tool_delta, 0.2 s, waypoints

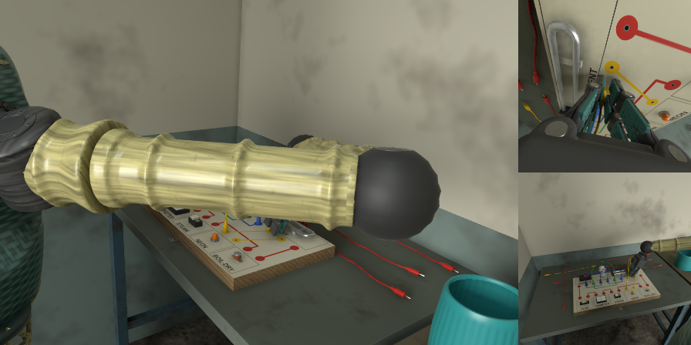R 68 502 1060, -22 92 33, -83 0 -56, 11. Base. Camera 566, 2 33 95, 100 -5 0

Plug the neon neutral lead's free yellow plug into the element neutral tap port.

R503500509500503500489 B500500500
